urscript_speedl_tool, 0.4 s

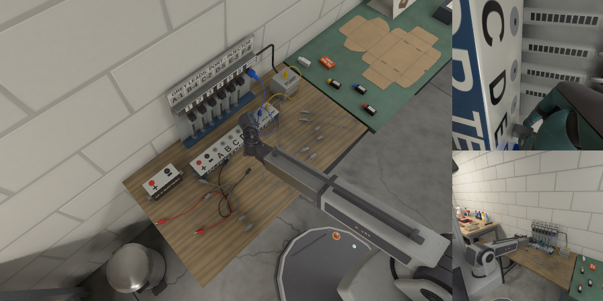R 107 1105 681, 54 57 62, -72 -7 69, 0, tips 12 44 121, 15 69 123, 6 33 71, -8 28 64, -18 31 56. Base. Camera 1949, -2 90 43, 100 2 0

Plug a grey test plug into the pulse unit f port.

speedl(in_tool([0.008, 0.013, -0.017, 0.00, 0.00, 0.00]), a=5)
rq_move(255)
set_thumb([0.002, -0.018, 0.001])
set_index([0.001, 0.012, 0.000])
set_middle([-0.001, 0.002, 0.009])
set_ring([0.000, 0.002, 0.006])
set_little([0.003, 0.000, 0.001])
set_base([0.000, 0.000, 0.000])
